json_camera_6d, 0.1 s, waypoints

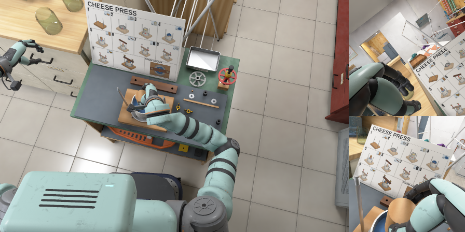R -123 -76 929, -49 13 86, 25 -93 28, 41, tips 13 11 105, 18 64 105, 3 65 105. L -456 -205 822, 30 -8 95, -21 97 15, 19, tips 13 -23 105, 18 -55 106, 3 -55 105. Base. Camera 1069, 0 -29 -96
{"right": {"position": [-0.123, -0.076, 0.929], "rotation": [-0.836, -0.350, -0.422, 0.246, -0.928, 0.280], "gripper": 0.041, "thumb": [0.013, 0.011, 0.105], "index": [0.018, 0.064, 0.105], "middle": [0.003, 0.065, 0.105]}, "left": {"position": [-0.456, -0.205, 0.822], "rotation": [0.930, 0.247, -0.272, -0.214, 0.966, 0.145], "gripper": 0.019, "thumb": [0.013, -0.023, 0.105], "index": [0.018, -0.055, 0.106], "middle": [0.003, -0.055, 0.105]}, "base": [0.000, 0.000, 0.000]}

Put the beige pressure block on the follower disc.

{"right": {"position": [-0.123, -0.069, 0.953], "rotation": [-0.838, -0.348, -0.420, 0.246, -0.928, 0.279], "gripper": 0.026, "thumb": [0.014, 0.028, 0.102], "index": [0.017, 0.053, 0.103], "middle": [0.004, 0.058, 0.104]}, "left": {"position": [-0.456, -0.205, 0.822], "rotation": [0.931, 0.245, -0.269, -0.212, 0.966, 0.147], "gripper": 0.019, "thumb": [0.013, -0.023, 0.105], "index": [0.018, -0.054, 0.105], "middle": [0.003, -0.054, 0.105]}, "base": [0.000, 0.000, 0.000]}
